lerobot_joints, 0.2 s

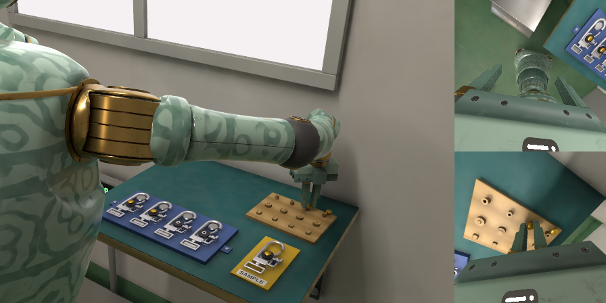R joints 76 54 -79 50 112 -91 0, 540 -531 34, 0 0 -100, 38 -92 0, 14. L joints 128 29 -113 135 126 -79 121, 318 99 199, 0 0 -100, 1 -100 0, 110. Torso joints 305. Camera -477 -493 629, 89 16 -42, 21 -98 6
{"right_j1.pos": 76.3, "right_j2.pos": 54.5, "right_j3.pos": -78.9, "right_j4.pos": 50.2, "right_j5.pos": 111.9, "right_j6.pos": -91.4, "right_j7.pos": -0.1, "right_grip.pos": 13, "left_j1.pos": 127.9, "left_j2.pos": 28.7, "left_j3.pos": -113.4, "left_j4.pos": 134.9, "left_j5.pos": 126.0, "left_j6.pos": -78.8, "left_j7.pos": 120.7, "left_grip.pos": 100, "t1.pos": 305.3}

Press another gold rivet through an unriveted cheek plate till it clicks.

{"right_j1.pos": 77.0, "right_j2.pos": 55.5, "right_j3.pos": -78.9, "right_j4.pos": 52.1, "right_j5.pos": 112.2, "right_j6.pos": -92.6, "right_j7.pos": 1.2, "right_grip.pos": 6, "left_j1.pos": 127.9, "left_j2.pos": 28.7, "left_j3.pos": -113.4, "left_j4.pos": 135.0, "left_j5.pos": 126.0, "left_j6.pos": -78.8, "left_j7.pos": 120.8, "left_grip.pos": 100, "t1.pos": 305.3}
